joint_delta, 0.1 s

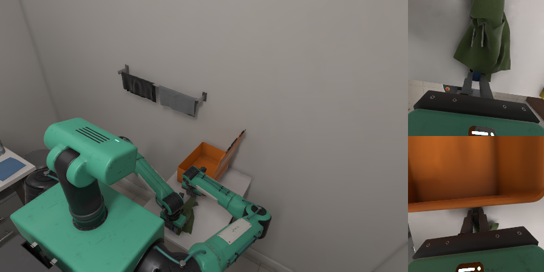R joints 72 18 -95 90 58 -76 74, 609 -7 17, 25 1 -97, 7 -100 0, 13. L joints 73 14 -103 115 -117 83 -74, 385 -31 20, 6 0 -100, 2 -100 0, 17. Torso joints 652. Base. Camera -135 -372 1063, 72 34 -61, 49 -86 10

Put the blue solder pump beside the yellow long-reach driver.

R500500500500499499503495 L498498498507497503509494 B500500500
